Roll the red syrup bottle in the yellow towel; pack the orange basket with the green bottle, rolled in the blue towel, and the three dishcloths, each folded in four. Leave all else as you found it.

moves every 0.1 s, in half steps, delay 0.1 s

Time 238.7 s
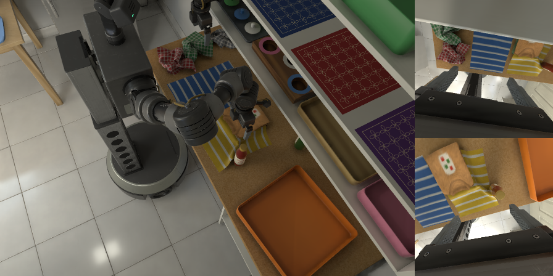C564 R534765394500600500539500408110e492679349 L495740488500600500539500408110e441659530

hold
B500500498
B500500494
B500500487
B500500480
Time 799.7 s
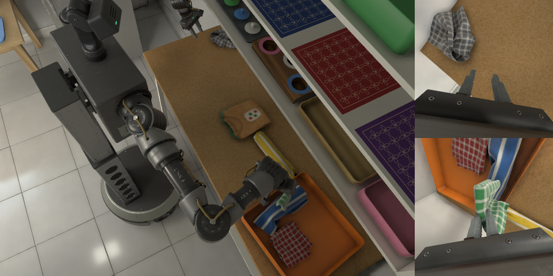C564 R582783331551586497422548541010e505720290 L492809557541591491442518420037e409717565

R562500444494516488500
R565502447494516488500
R567502448492514487500
R567504451492514487500
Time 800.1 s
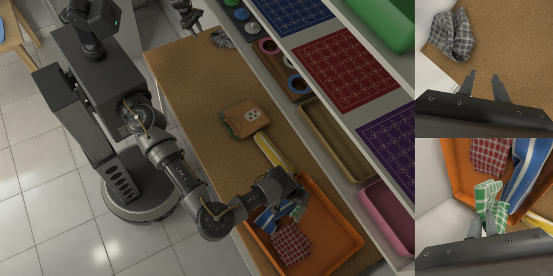C564 R596784318557581486432556547010e507718292 L492809557541591491442518420037e409717565

R567504451492514487500
R565504454494516488500
R565504454494516485500
R564506455494516485500
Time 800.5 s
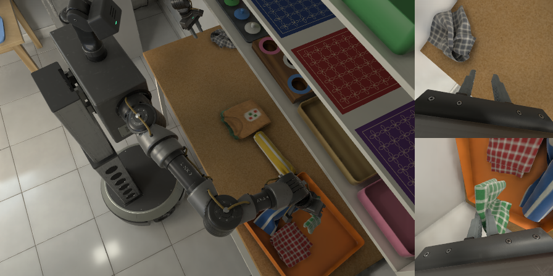C564 R608785309561576477441563550010e512717295 L492809557541591491442518420037e409717565

R561510456492516484500
R558514459492518484500
R558520459492520481500
R559522462492520481500
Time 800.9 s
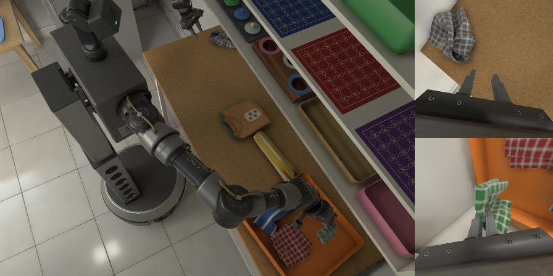C564 R620787300565568466454571553009e519716301 L492809557541591491442518420037e409717565

R554524465492518484500
R546524472494516485500
R536520479496512489500
R525514486496508492500
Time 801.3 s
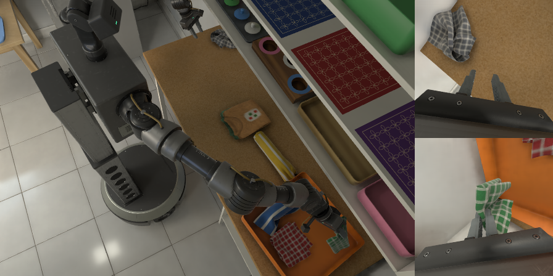C564 R630792292567558454469578554009e529718313 L492809557541591491442518420037e409717565

hold
R503502500500502497500
hold
hold
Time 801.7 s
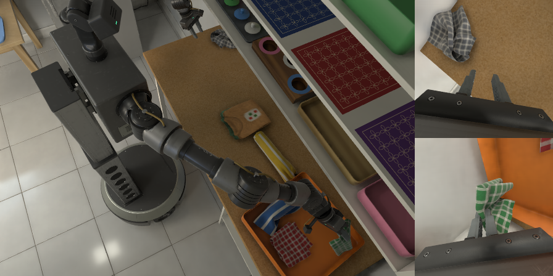C564 R633793291567556452472580554009e532721317 L492809557541591491442518420037e409717565

hold
hold
hold
R500500503
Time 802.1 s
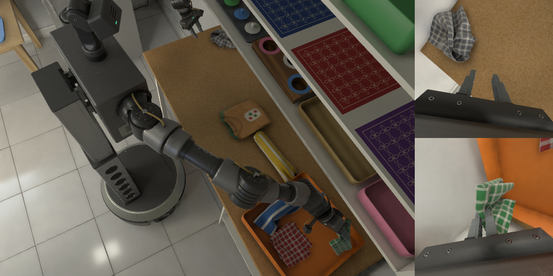C564 R633793291568556452473580554009e532721317 L492809557541591491442518420037e409717565

hold
hold
hold
hold
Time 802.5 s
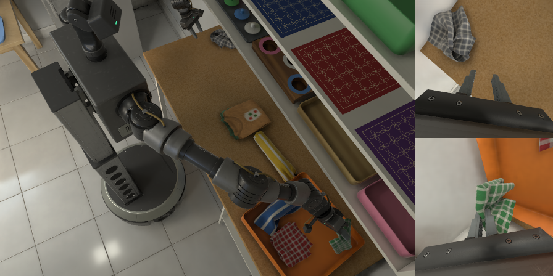C564 R633793292568556452473580554009e532721318 L492809557541591491442518420037e409717565

hold
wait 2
R505506496
R513512492500502503500
R517520490500504503500
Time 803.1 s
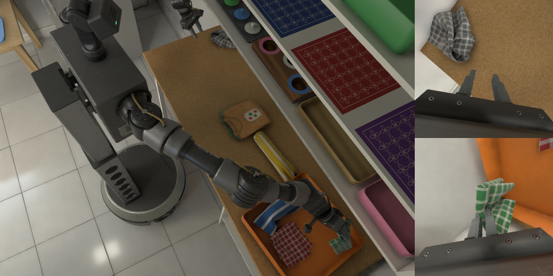C564 R634794291567556452472580554009e533723320 L492809557541591491442518420037e409717565

R517526490500504503500
R511530496502504504500
R502530504504504508500
R490528513506504509500
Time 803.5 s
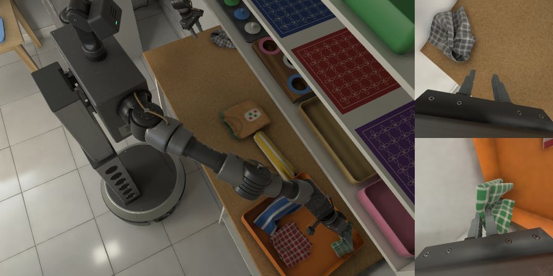C564 R637799290565558451472579555009e536728326 L492809557541591491442518420037e409717565

R484528521508504509500
R482526524510504510500
R484524525510504513500
R485522524510502513500
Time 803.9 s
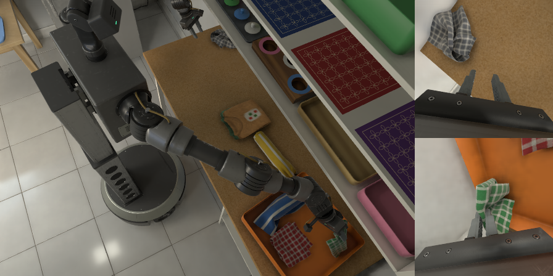C564 R634804293560564452469574560009e538730330 L492809557541591491442518420037e409717565

R483522522510502513500
R483522522510502513500
R482522524510502513500
R484522525509502514500
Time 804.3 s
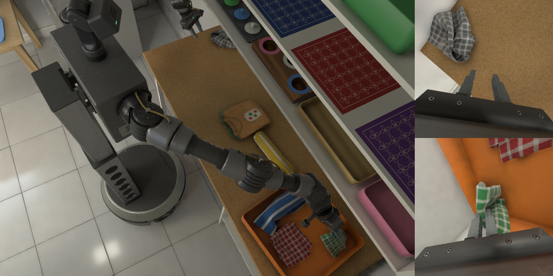C564 R631809298553573456463566565009e539731333 L492809557541591491442518420037e409717565

R484524525509500514500
R482524527509500514500
R481526526508500513500
R481524526508502513500
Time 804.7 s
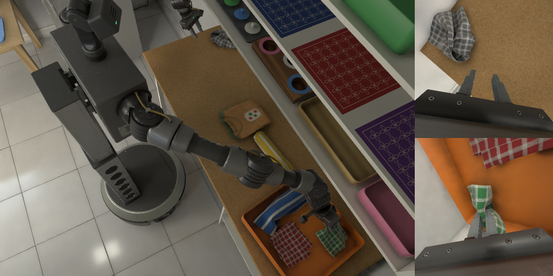C564 R627814304544581461457557570009e540733338 L492809557541591491442518420037e409717565

R480526527510502513500
R480526527510500513500
R480526527510500513500
R482522527510500513500
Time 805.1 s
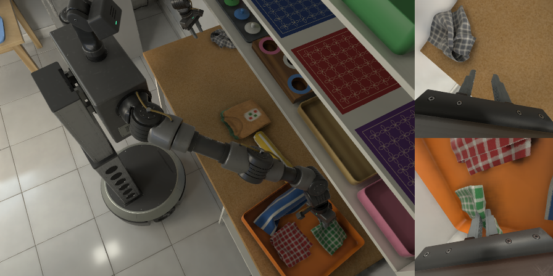C564 R624819308538586466454550573009e541736342 L492809557541591491442518420037e409717565

R482518527512500511500
R481514526511500508500
R481510526512498507500
R483508522512498507500
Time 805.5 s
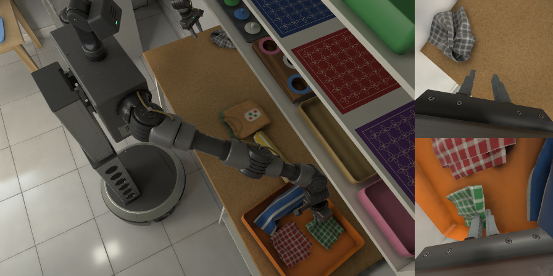C564 R620823314531591472450540577009e541738346 L492809557541591491442518420037e409717565

R486506519512498507500
R489504514511500506500
R493502510506500505500
R496502505503500502500
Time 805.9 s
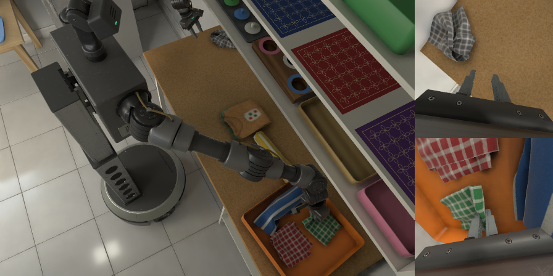C564 R618825318528594480448532579009e541737344 L492809557541591491442518420037e409717565

hold
hold
hold
hold
R497498500500500500514
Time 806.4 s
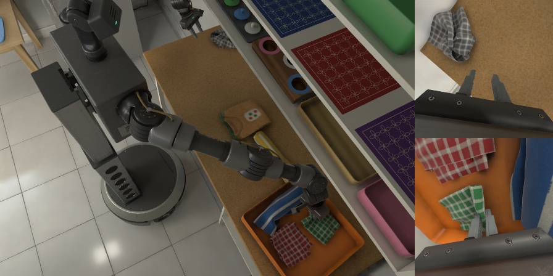C564 R617825318527595482447530580009e541737345 L492809557541591491442518420037e409717565

R496496502500500500513
R495494504
R494494508
R490494513503500502500
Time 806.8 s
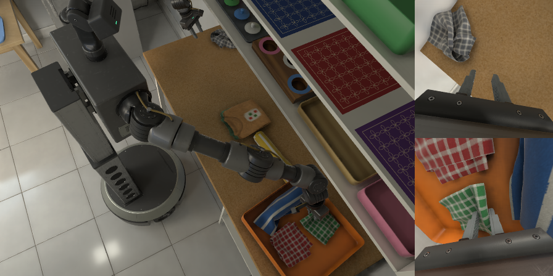C564 R617824319527595482447530580022e541735341 L492809557541591491442518420037e409717565

R487494520506500505500
R485496524508498506500
R482498524508498506500
R486506519506500505500
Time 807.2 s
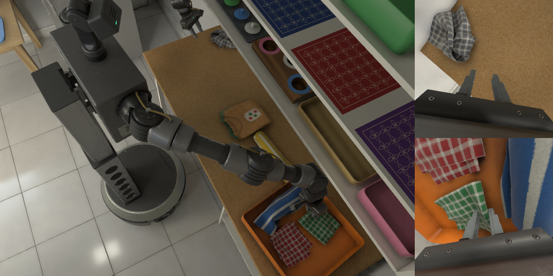C564 R614823322524596485446526580022e540732338 L492809557541591491442518420037e409717565

R488512516506500505500
R493514510
R498506503
R497484500499500494500
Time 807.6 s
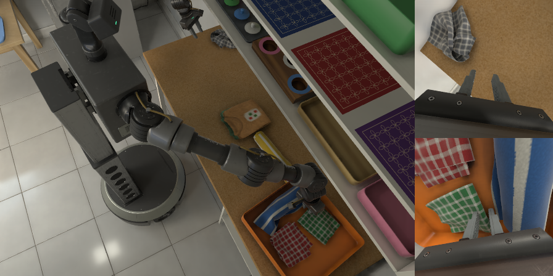C564 R612825325521597489445522581022e540733338 L492809557541591491442518420037e409717565

R494460495500498487500
R486436489498494479500
R475426486498490476500
R465422484498486476500
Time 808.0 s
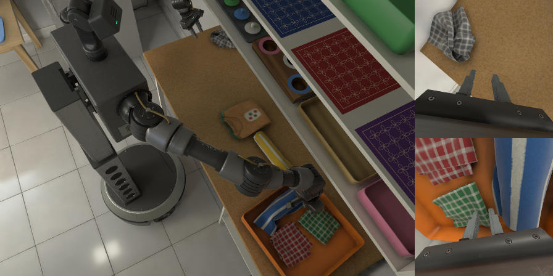C564 R610817324531594488446528579022e532723319 L492809557541591491442518420037e409717565

R458430486499486482500
R469458492498490489500
R487484498
hold
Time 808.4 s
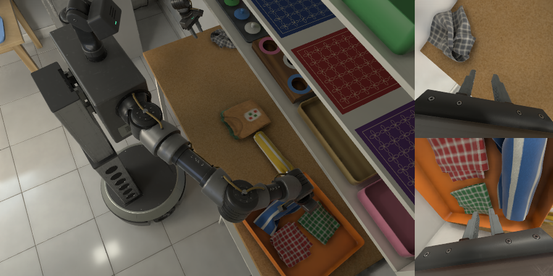C564 R603805321543590490444536574022e522719305 L492809556541591491442518420037e409717565

R504502501502500501500
hold
hold
R484492501503504500500
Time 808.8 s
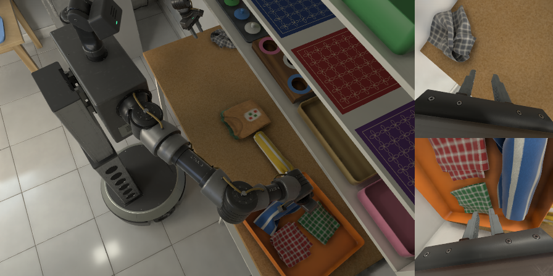C564 R604806322543590490443535575022e522719305 L492809557541591491442518420037e409717565

R472486504507508500503 L500500503498498499500
R455476506514514501500
R443470512519518502500 L502502504498498499500
R431466518522522501500 L502502504498498499500
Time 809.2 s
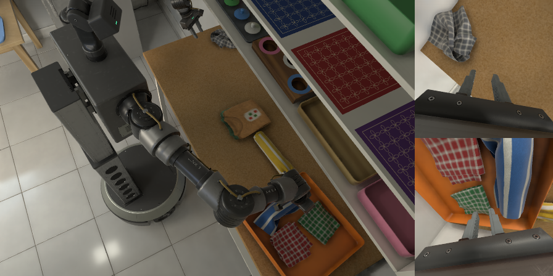C564 R598802323542590493449530580025e516717299 L493809557541591490443517420037e409717566

R427466527523524502500 L502502504498498499500
R428470536524526501500 L504502505497498498500
R432476544526528502503 L504502505496496499500
R437486550524528505500 L504502505
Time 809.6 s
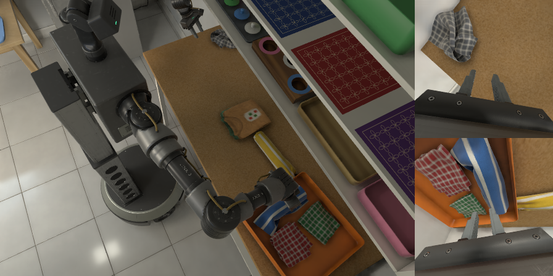C564 R585796327541591500461518590025e509716293 L493810558542590490444517419037e408718565

R444492558521528508500 L504502505498498499500
R448498566519528512500 L504502505498498499500
R448500576518530513503 L505502506496496499500
R446500582516530515500 L506502505
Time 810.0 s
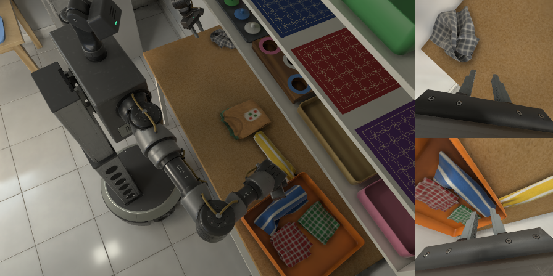C564 R574794338538592506479502598028e507716291 L494810559543590489446516417037e408719565

R447500587515530514500 L505504504497498498500
R446500592515530514500 L505502504497498498500
R446500595516530515503 L505502504498496499500
R447500597516530515500 L506502505498496499500
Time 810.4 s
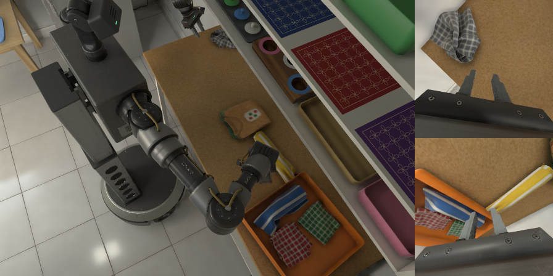C564 R561794358530595509503490599034e517716299 L495811560544589487448514416037e409720565

R448500596515530514500e553496555 L506504502497496500500e501504498
R449502594513530512500e557492563 L505504504496498499500e506504499
R452500594510530510500 L506504502497498498497e506500499
R450504593507528510500 L506502505497498498500e501502498
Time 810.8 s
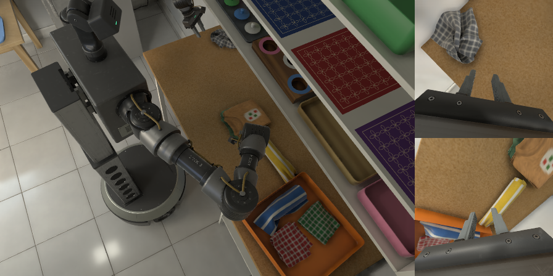C564 R553794374525596513522482596034e525716308 L496811560545588487450512414037e409721565

R452506594507528510500e564480601 L508502503
R451506595508528509500e560460613 L506504505497496500500
R453504595507528508500e554456621 L506504502
R453504592507530508500e545474626 L505504504497496498500
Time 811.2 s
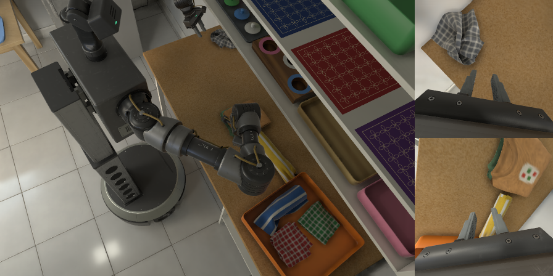C564 R543795394521597513542479588034e538711328 L498812561546588486451511413034e410721565

R452506594507530510500e536488625 L506500502497498498500
R452508594510530510500 L505504504496498499500
R452506597511530508500 L509502502497498500500
R452508597514530508500 L509506502498496499500
